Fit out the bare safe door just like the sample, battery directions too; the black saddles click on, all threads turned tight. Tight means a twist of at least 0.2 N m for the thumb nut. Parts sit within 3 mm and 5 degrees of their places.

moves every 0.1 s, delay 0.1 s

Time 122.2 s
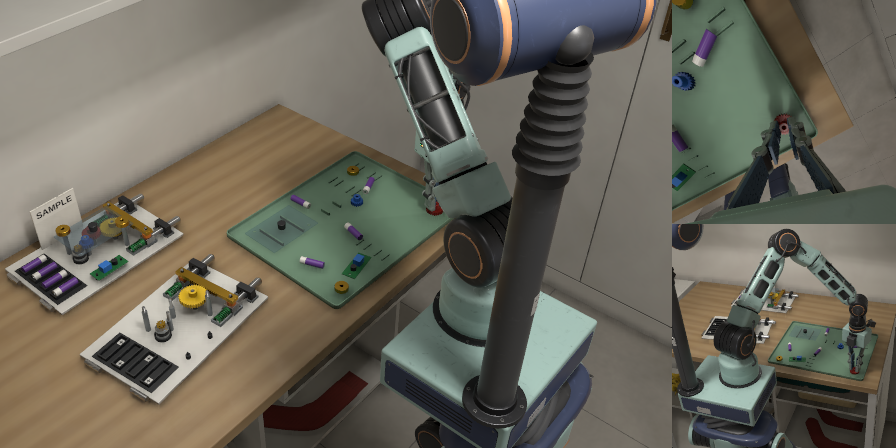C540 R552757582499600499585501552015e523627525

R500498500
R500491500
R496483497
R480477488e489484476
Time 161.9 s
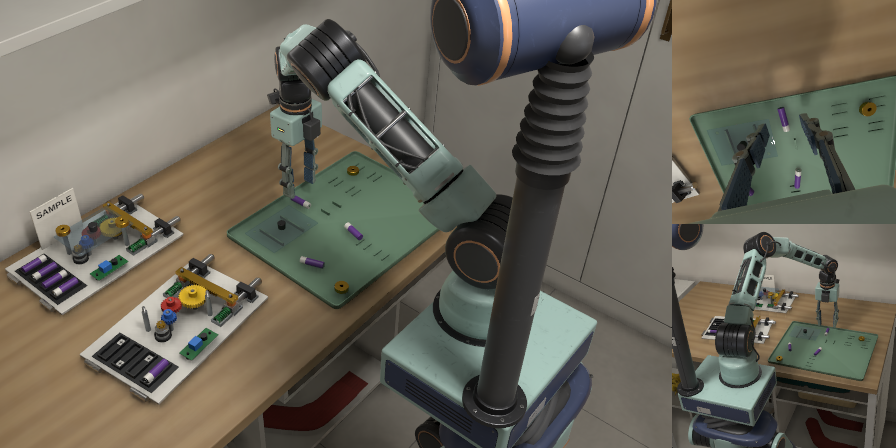C540 R478749587500600499562501579056e496637511

hold
R500500500500500500468
hold
hold
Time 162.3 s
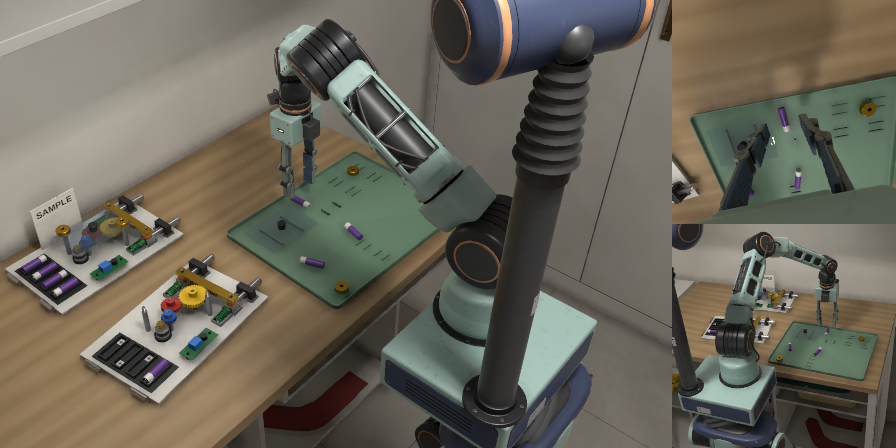C540 R478749587500600499562501578044e496637511

hold
hold
hold
R500504500500501500500
R501512499501502501500
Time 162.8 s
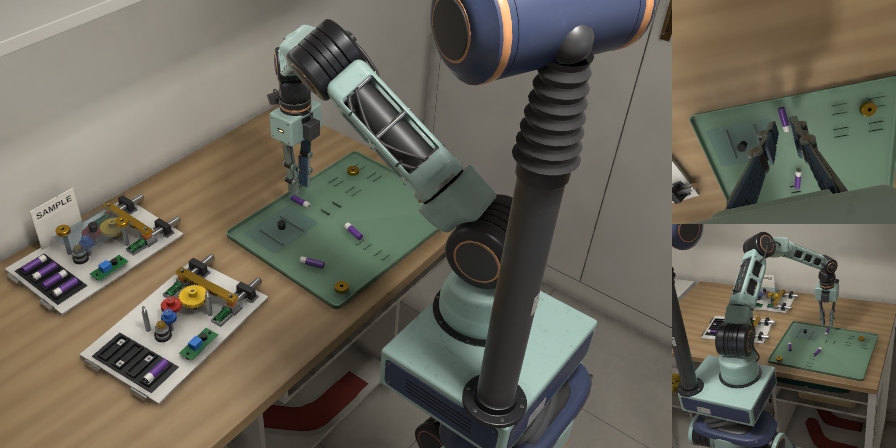C540 R478749587500600499562501578024e496638512

R501517498
R501517499
R500514500
R500511500
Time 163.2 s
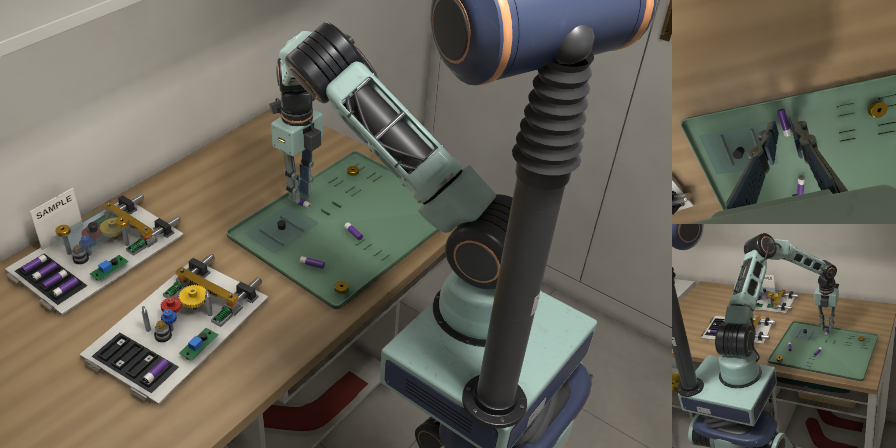C540 R479756586499600500563500577024e495640513

R499506500
hold
hold
hold
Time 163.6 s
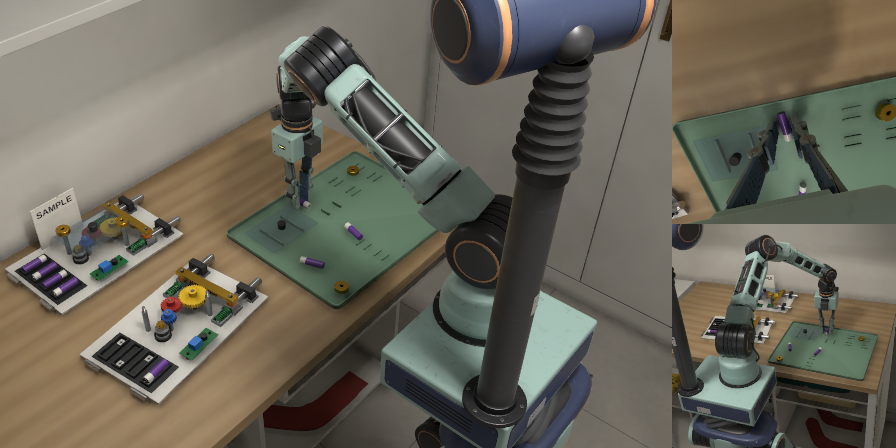C540 R478758586499600500563500577024e494641513

R501499500500500500483
hold
R500500500
hold
hold
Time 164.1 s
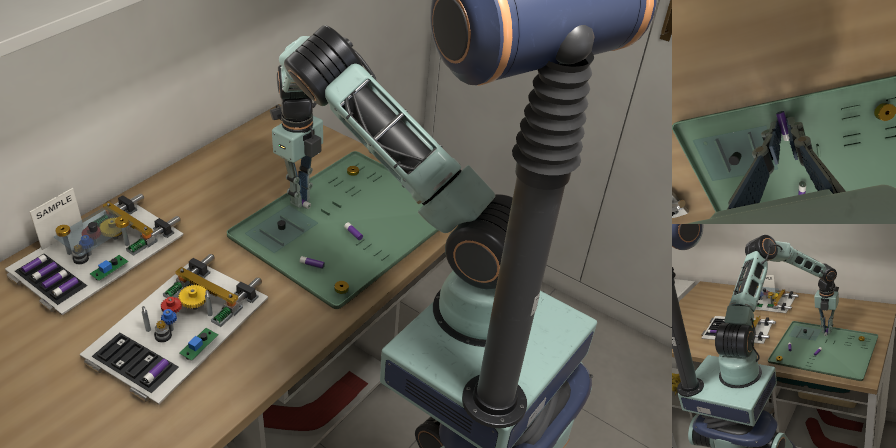C540 R479758586499600500563500577013e495641513

hold
R500495500
R500486500
R496474493500497500500
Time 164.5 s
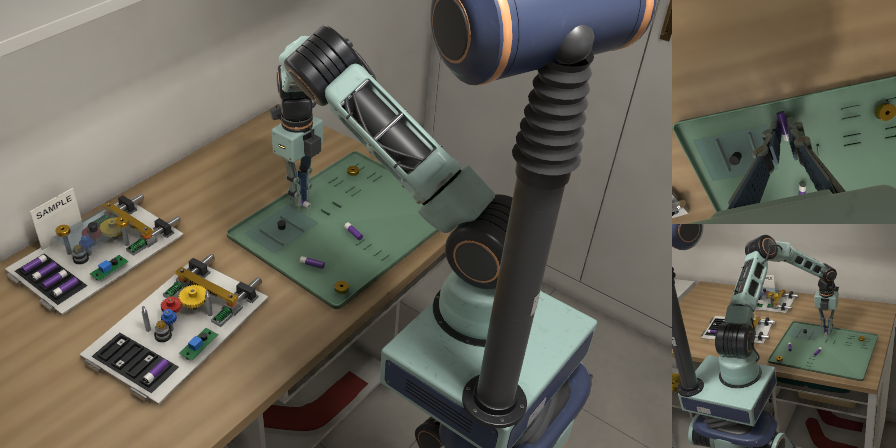C540 R479757586499600500563500577013e495639513

R489464480499492500500e502477477
R481465466500486500500
R474477454500481499500
R469488446499478499500
